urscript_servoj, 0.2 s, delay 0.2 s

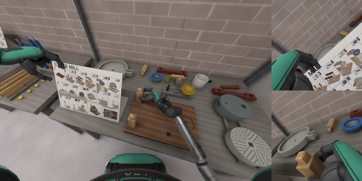R joints -2 13 -14 113 39 -33 44, 488 -30 92, 24 88 -41, 96 -27 -1, 29, tips 15 24 124, 23 68 125, 7 68 125, -10 43 56, -22 41 51. L joints -12 65 42 128 84 -67 -3, 444 336 311, 23 -11 -97, -88 41 -26, 50, tips 15 -14 124, 24 -79 126, 6 -79 126, -10 -40 66, -21 -39 59. Torso joints 225. Base. Head 0 42. Camera 145 0 550, 64 0 -77, 0 -100 0
servoj([-0.0427, 0.2194, -0.2515, 1.9779, 0.6798, -0.5838, 0.7680]) # right
rq_move(177) # right
set_thumb([0.015, 0.024, 0.124]) # right
set_index([0.023, 0.068, 0.125]) # right
set_middle([0.007, 0.068, 0.125]) # right
set_ring([-0.010, 0.043, 0.056]) # right
set_little([-0.022, 0.041, 0.051]) # right
servoj([-0.2155, 1.1404, 0.7411, 2.2278, 1.4716, -1.1745, -0.0437]) # left
rq_move(122) # left
set_thumb([0.015, -0.014, 0.124]) # left
set_index([0.024, -0.079, 0.126]) # left
set_middle([0.006, -0.079, 0.126]) # left
set_ring([-0.010, -0.040, 0.066]) # left
set_little([-0.021, -0.039, 0.059]) # left
set_torso([0.225])
set_base([0.000, 0.000, 0.0000])
set_head([-0.0008, 0.7341])

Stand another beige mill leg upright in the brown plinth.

servoj([-0.0429, 0.2193, -0.2526, 1.9753, 0.6796, -0.5814, 0.7656]) # right
rq_move(165) # right
set_thumb([0.015, 0.021, 0.124]) # right
set_index([0.023, 0.071, 0.125]) # right
set_middle([0.007, 0.071, 0.125]) # right
set_little([-0.021, 0.041, 0.051]) # right
set_thumb([0.015, -0.014, 0.125]) # left
set_base([0.000, 0.000, 0.0002])
set_head([0.0020, 0.7342])
